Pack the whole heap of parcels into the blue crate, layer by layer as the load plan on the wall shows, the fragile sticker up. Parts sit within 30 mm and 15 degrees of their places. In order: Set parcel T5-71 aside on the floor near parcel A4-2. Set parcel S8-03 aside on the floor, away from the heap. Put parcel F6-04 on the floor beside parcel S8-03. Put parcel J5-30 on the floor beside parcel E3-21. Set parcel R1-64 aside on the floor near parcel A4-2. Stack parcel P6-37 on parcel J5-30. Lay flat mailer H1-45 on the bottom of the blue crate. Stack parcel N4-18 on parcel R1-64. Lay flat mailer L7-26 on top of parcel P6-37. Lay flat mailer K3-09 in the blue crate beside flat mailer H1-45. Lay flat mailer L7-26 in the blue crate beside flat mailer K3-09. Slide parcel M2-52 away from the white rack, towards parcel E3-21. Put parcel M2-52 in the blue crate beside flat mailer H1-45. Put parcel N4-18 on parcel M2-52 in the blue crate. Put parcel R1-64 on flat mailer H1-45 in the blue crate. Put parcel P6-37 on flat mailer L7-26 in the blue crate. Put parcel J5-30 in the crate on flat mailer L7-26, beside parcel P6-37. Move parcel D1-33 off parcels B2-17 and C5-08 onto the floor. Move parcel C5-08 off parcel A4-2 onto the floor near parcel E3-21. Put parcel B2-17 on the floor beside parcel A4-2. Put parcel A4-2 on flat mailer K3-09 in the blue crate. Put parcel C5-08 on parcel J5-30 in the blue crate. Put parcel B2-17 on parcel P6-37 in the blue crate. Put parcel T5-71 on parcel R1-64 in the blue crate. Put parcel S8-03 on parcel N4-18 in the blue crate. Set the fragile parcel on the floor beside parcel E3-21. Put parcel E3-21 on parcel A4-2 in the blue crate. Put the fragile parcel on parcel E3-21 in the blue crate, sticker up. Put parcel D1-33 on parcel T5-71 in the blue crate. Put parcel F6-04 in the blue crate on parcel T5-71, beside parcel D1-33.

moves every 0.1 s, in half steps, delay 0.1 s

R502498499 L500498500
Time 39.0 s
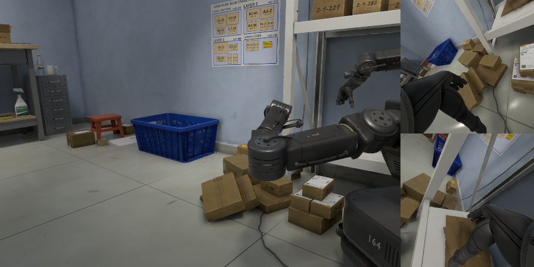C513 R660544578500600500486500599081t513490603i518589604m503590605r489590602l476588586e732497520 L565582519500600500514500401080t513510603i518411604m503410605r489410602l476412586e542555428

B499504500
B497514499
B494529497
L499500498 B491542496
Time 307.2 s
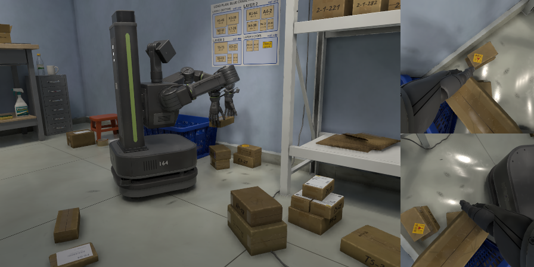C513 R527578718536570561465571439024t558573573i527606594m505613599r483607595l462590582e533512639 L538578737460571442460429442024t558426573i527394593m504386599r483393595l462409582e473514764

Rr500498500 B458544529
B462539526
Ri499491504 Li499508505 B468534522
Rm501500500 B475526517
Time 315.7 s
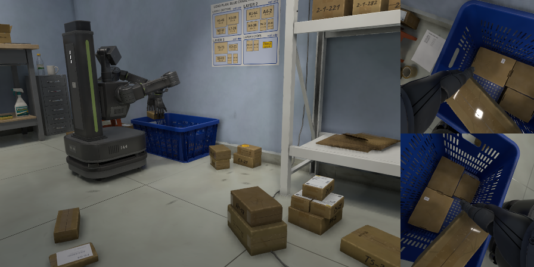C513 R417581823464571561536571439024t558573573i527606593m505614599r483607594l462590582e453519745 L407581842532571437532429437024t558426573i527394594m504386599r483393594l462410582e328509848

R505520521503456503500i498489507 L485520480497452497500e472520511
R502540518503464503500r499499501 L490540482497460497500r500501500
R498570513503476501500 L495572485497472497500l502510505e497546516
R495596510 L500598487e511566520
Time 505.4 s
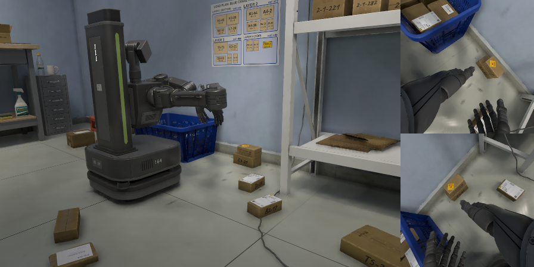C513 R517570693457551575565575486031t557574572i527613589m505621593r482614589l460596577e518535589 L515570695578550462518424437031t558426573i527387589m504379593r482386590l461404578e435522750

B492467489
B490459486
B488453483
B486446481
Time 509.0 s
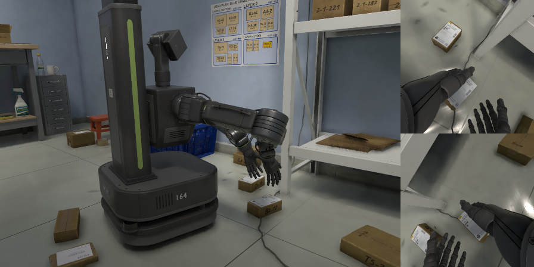C513 R572616568478550583559575470031t557574572i527613589m505621593r482614589l460596577e552544471 L571616569565551444502425434031t558426573i527387589m504379593r482386590l461404578e504561640

R497572499 L498574501e470572480
R497542499 L498542501e481544487
R500520500499500498500 L498520501e489524493
hold
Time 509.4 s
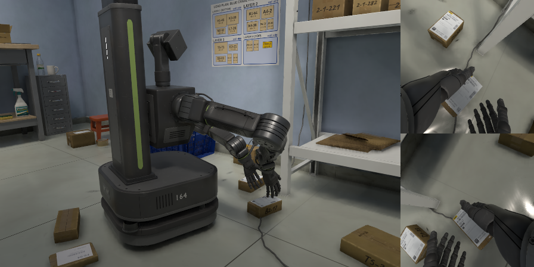C513 R572627567478551583559575470031t557574572i527613589m505621593r482614589l460596577e555549475 L570627569565551444502425434031t558426573i527387589m504379593r482386590l461404578e500574636

hold
hold
hold
R499522498 L500522500e486526490
R499546498 L500546500e479542482
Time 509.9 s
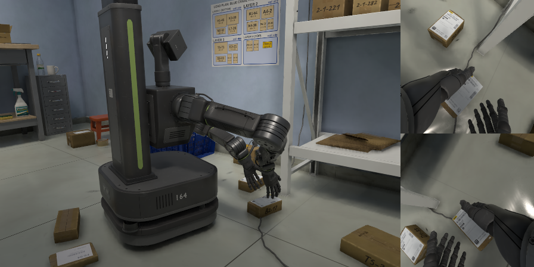C513 R572628567478551583559575470031t557574572i527613589m505621593r482614589l460596577e555550475 L570628569566551444502425434031t558426573i527387589m504379593r482386590l461404578e499576636

R499560498 L498560501
R499558498 L498558501
R500556500498500501500 L498556501
R500558500 L498558501e482534477
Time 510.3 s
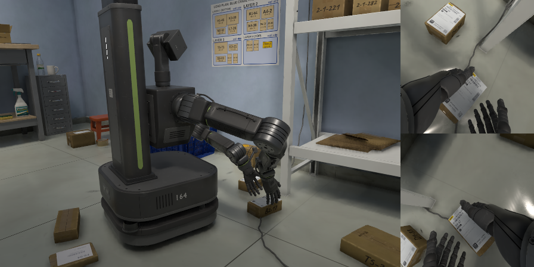C513 R572636567478551583559575470031t557574572i527613589m505621593r482614589l460596577e556553478 L570636569565551444502425434031t558426573i527387589m504379593r482386590l461404578e496581634

R498556501 L498558501e477540474
R498550501500500500500l501499501 L498552501m500500501l500500499e479536475
R498536501 L500536500i500501501m500502502r500499499l499498498e485524482
R498522501i500498501m500496504r501497503l501498502 L499522498t499499500i500502502m500504504r500500499l500500499
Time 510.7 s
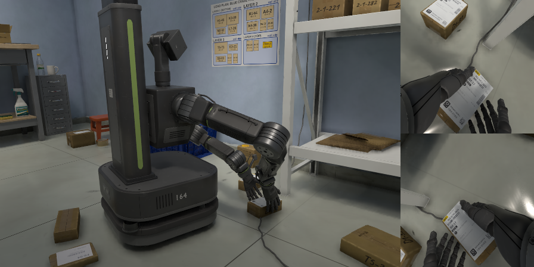C513 R572645567477551583559575470031t557574572i527613589m505621593r482614589l460596577e557558481 L570645569565551444502425434031t558426573i527387589m504378593r482386589l461404578e493586630

R497510503i500496503r501496503l501497503 L503510495t498498499i500504503m500507505r501503502l501503502
R496504506i500496503m500494505r501494504l501495504 L504504492i499504503m500506504r501504504l501504503
R494500508i499494505m500495504r501494504l501495503 L506500492t499500500i499507505m500508505r501508506l502505505
R494500508i500499501m500500499r500498502l500500499 L504498492t498499500i499508505m500511506r501509506l502507505
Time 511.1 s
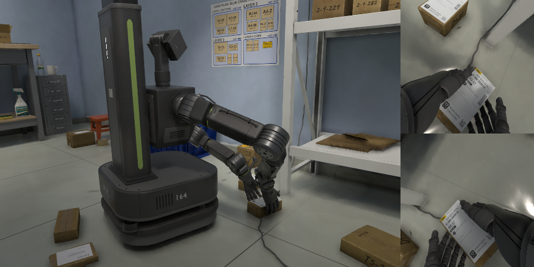C513 R571647568477551583559575470026t557574572i527609592m505616598r483609593l462592581e557560482 L571647569565551444502425434023t556424572i527391592m504386599r482388592l461406579e492588628

R496498508t499501500i500498501m500498501r500496503l500499501 L503498495i499509505m500512507
Rt497502499i500497502m500496503r501493504l501498502 Lt497498499m500511506r501508504l501504502
Rt496503499i499495503m500494504r501492505l501496503 Lt503502501i500499499m500499499r500501500l499500500
Rt496503499i499494504m500493504l501496503 Li500497499l499499499
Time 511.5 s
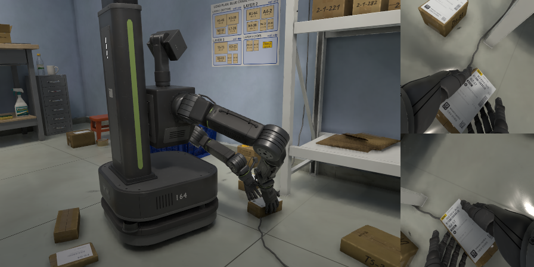C513 R571647568478552582559574469024t556575572i527608593m505616598r483608594l462591581e557560482 L571647569565552445502426433017t554423572i526398596m505390601r483395596l463412583e493588628

Rt496503499r501493504l501496502 Li500497499m500498499
Rt504497501i500499501m500498501r500499501l500499501 Lt501501500
Lm500502502r500503503
R496496506r500499501 L503496495i500503501m500503502r500504503l500503502
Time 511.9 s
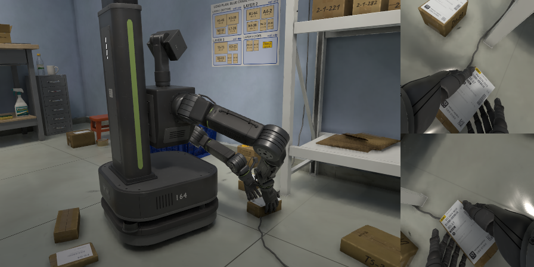C513 R571647568478552582559574469021t554576572i527606594m505613599r483607595l462590583e557560482 L571647568565552445502426433024t558426573i527392593m505385598r483392593l462409581e493588627

R496486506i500498501 L503486495
R496470506m500497502r500497502l501498501 L503472495m500504502r500505503l501503502
R497446505r500496502 L503446495i500503502l501503502
R497422505i499497502m500496503 L503422495497500499500m501504503r501505504
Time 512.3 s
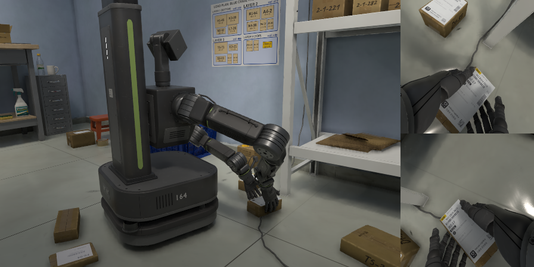C513 R571645568478552582559574469024t558574572i527607594m505614598r483608594l462591582e557560482 L571645568565552445502426433024t558426573i526394593m504386599r483392594l462410582e493587628

R497400505i499496502r501495503l501497501 L503398495r501506504l501503502
R496386506m500495503 L503384497m501504503e525452532
R496380506m500495503r501495503 L503378495i499503502e534438533
R494378506 L503376495m500504502r500506503l500503502e541422533
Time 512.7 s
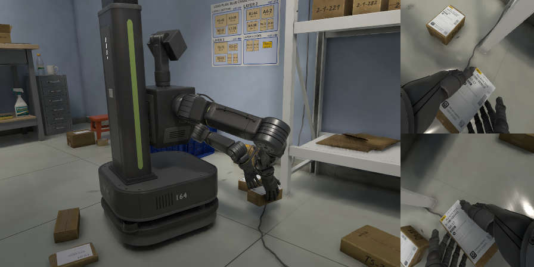C513 R571631568478552582559574468023t558574572i526605594m505613599r483607595l462589582e556553477 L571631569565552445503426433023t558426573i527395594m505387600r483393595l463410582e495583632

R494374506r500495503l501498502 L503372495e544410530
R494368506m500495503 L503366495m500504502e544394530
R494364506i499497502 L502362493e542382526
R494362506 L502362493e539376521
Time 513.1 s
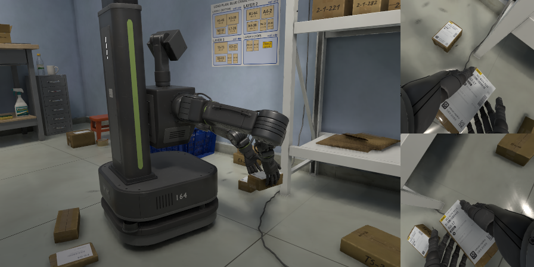C513 R572612568479553582559574468023t558574572i526605594m505613599r483606595l462589582e553546472 L571612569565552445503426433022t558426573i526395595m505388600r483394595l462411583e502570637

R494364508r501495504 L502362493i500502501e533366516
R492368509503496503500r501494504 L501366496497498499500e525356513
R488384515503488503500 L496382499497492497500r501506503e516378505
R484404520505478503500i500497503m500495503 L491404505497482497500e509398503
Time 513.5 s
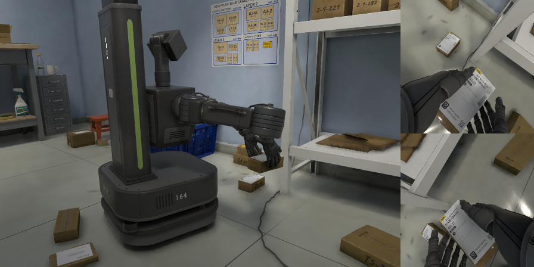C513 R572592568478553582559574468023t558574572i526605594m505613600r483607595l462590582e550540468 L571592569566552446503426433022t558426573i526395595m505387600r483394595l462411583e507550640

R480432528504468501500e505490503 L485434511497472497500e505420496
R475458534505458503500i500496503l501497502e518492521 L480458517497462497500e502430493
R473474539503452503500m500494504r500493503e525490530 L478472522497454497500l501503501e503438489
R470482544503450503500i499496502 L475480525497450497500m500505503e502442487
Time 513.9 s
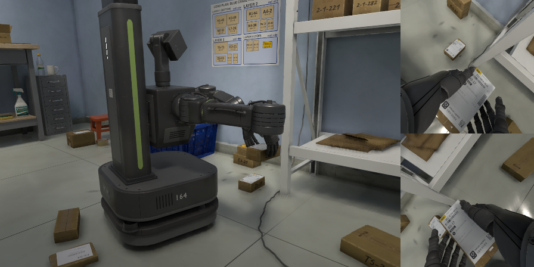C513 R569582571465553578564574478023t558574572i527606595m505613600r483606595l463589583e551538468 L569582572573553456513426434023t558426573i526395594m505387599r483394595l462411583e508535640

R470484544503448503500i499496502 L477484527497450497500r501507504e501440483
R471486546503448503500 L478486529497450497500i500503502e500432475
R469486546503448503500m500494503 L478486529499448496500l501502502e499430471
R469486546503448503500i499496502r500494504l500498501 L479486530499448496500e495426468
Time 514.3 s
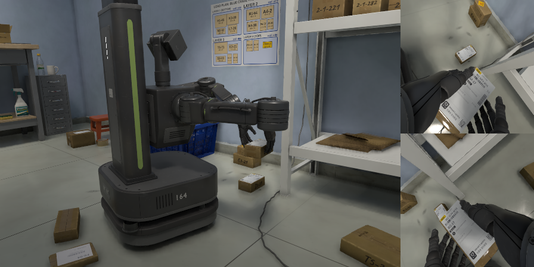C513 R565580576446553566567574495023t558574572i526605595m505613600r483606595l463589583e555536474 L565580577582553476530426440023t558426573i526395594m505387599r483394595l463411582e509526638

R469486546503448503500 L479486532499448496500r501507505e495432466
R469488546503448503500 L481486532498448494500e493436466
R469488546503448503500 L482486534498448494500m500506504e491442467
R467488547503448503500 L482486534499448496500r500508504e491446467
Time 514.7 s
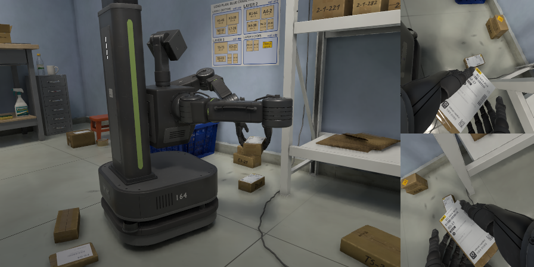C513 R562578582431553549566574513022t558574572i526605595m505612600r483606595l462589583e561535482 L561578583585553499545426450023t558426573i526395594m505387600r483393595l463410583e508515633

R467488547501448504500 L484484535499448496500l500503502e490450470
R467488547501448504500r501493504 L485484537499448496500e490454470
R467488545501448504500 L485486537499450496500i500504502r501508504e489460474
R468488544502450506500 L487486536500452494500e490466476
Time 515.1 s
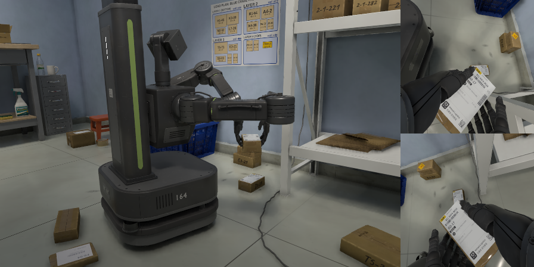C513 R558576589420553529560574530022t558574572i526605595m505612600r483606595l462589583e565535492 L557576589582553522557426464023t558426573i526395594m505387600r483394595l462411583e506507628

R470490537500460506500 L489488531500460494500m500506503e492474482
R475492527499470504500i500496502 L494490525501470496500e493480485
R480496517499480504500 L499494517501482496500i500503503
Lm500506503
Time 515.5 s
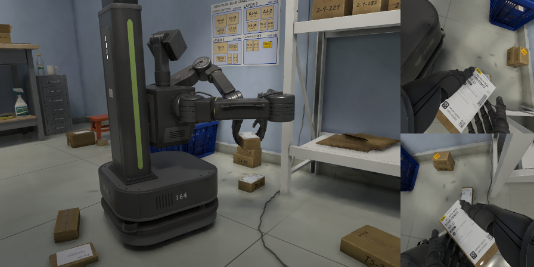C513 R555575593416553512553574542022t558574572i526605595m505613600r483606595l462589583e569535502 L554575593576553538563427476022t558426573i527395594m505388600r483394595l462411583e505502625

Rr500492504 Ll501503501
Li499504502
Rm500493504
Ll500502501
hold
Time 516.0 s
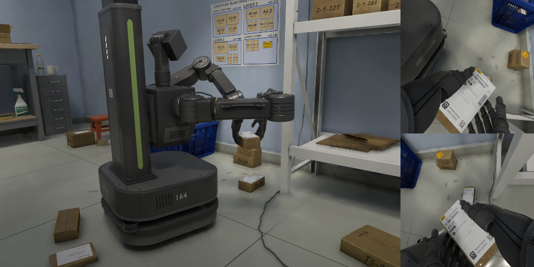C513 R555575594416553510551574544022t558574572i526605594m505612600r483606595l462589583e569535504 L554575594575553540564427477022t558426573i526395595m505388600r483395595l463412583e504501625

Lr500508505 B502504502
B505510507
Ri500497502r501493504 Ll500501501 B509519514
B513527520
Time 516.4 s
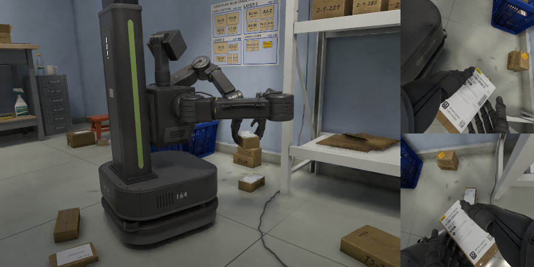C513 R554575598416553509551574545022t558574572i526605594m505612600r483606595l462589583e569535507 L553575598574553541564427478022t558426573i526395595m505388600r483394596l462411583e504501627

Lm500505504 B516535524
Li500504501 B519542529
Lm500506504r501508504 B522548534
B525554538
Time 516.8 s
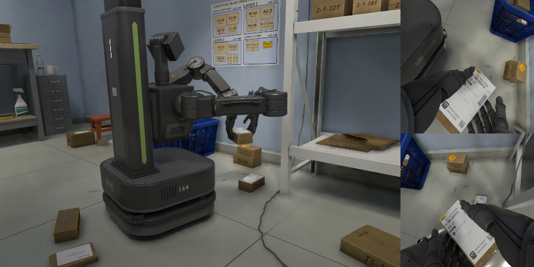C513 R548575623415553502547574548023t558574572i526605594m505612600r483606595l462589583e570535530 L547575622571553546566427483022t558426573i526395594m505387600r483394596l462411583e497501646

B527558541
Ri499497502r501492505 Li500503502 B528562544
Lm500506503 B528565546
Rl501499501 Li499503503 B529566546
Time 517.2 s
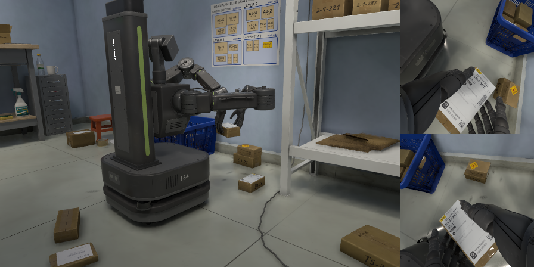C513 R535575661416553492541574554023t558574572i526605594m505612600r483606596l462589583e568535570 L534575661565553555567427491022t558426573i526395594m505387600r483394596l462411583e482501676

B529566547
B529566546
B529564545
B528561543
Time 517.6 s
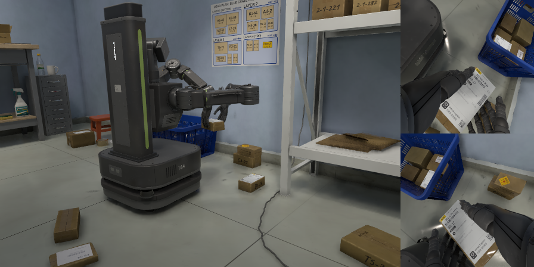C513 R515575701417553480533574559023t558574572i526605594m505612600r483606596l463589583e560535616 L514575701557553563568427500022t558426573i526395595m505388600r483394595l462411583e460501709

Li500504502r500509504 B526557541
B523552537
Ri500496503r501491504 B521546532
Lm500506503 B518539528
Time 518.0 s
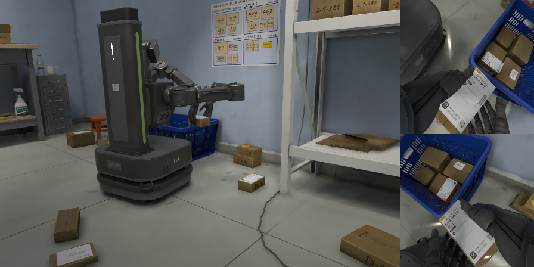C513 R494575733420553471527574562023t558574572i526605594m505612600r483606596l463589583e548535655 L493575732549553569567427508022t558426573i526395595m505388600r483395595l462411583e438501735

B515532523
Ri500496502 B512525518
Rl500498501 Lr501508505 B508517511
R491500492 Ll501501500 B504508506
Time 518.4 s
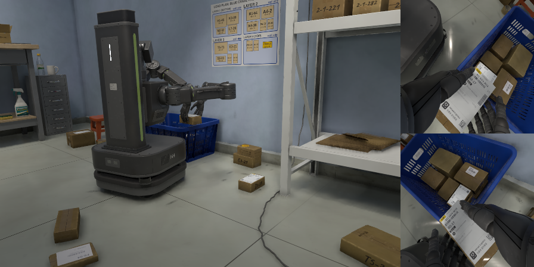C513 R481575749422553466523574564022t558574572i526605595m505612600r483605595l463589583e539535677 L480575748545553572567427513022t558426573i526395594m505388600r483395595l462411583e423501749

hold
hold
hold
hold
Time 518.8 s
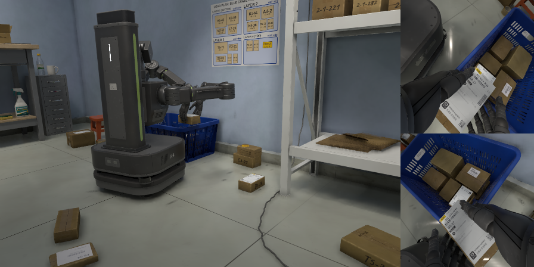C513 R480575750422553466522574564022t558574572i526605595m505612600r483605595l462589583e537535680 L479575750544553572567427513022t558426573i526395594m505388600r483394595l463411582e421501751

R494498506500506500500 L494498506500506500500m500507504
R487500513500512500500r501492505 L488500515500512500500l500501501e480502522
R477500527500524500500 L477500531500524500500m500506504e459504541
R466500537499534503500i499498501r500494504 L467502545501534497500e439506556
R456500546499542503500i499499500m500496502l500501500 L458500558503542497500r500506503l499499500e421486554
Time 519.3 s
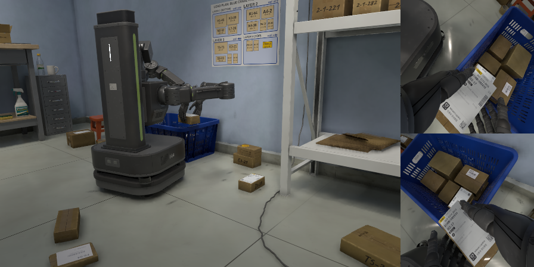C513 R479575752421554470526573563020t558574572i526603596m505610601r483604597l462588583e537534680 L477575751547554569568428510021t558426573i526397595m505390601r483396597l463412583e418502754

R450502553499548503500r501495503l500501499 L452500565503548497500i499501501m500504502e408474548
R448502558499550503500i500501500m500497502r501495502 L450500570501552497500m500503502r500505502e400476546
R444502559499552503500m500497502r501495502 L450500570501554497500r501504502e390486550
R445502561501552502500m500497501r501496502 L450500570501554497500i500501501m500503501e381504555
